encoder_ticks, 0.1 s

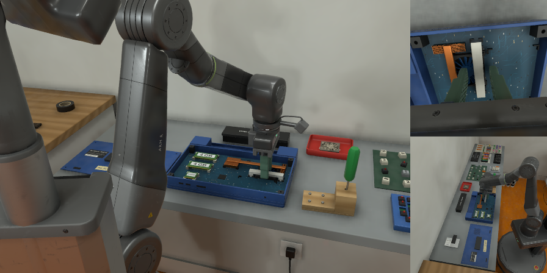R joints 36 28 91 0 60 73, 383 -321 863, 0 0 -100, -94 33 0, 32. Torso joints 326. Base. Camera -486 -192 1438, 88 3 -47, 0 -100 -5
2462,2370,3086,2046,2732,2879,32,326,0,0,2048

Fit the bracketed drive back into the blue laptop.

2463,2366,3083,2046,2741,2878,32,326,0,0,2048
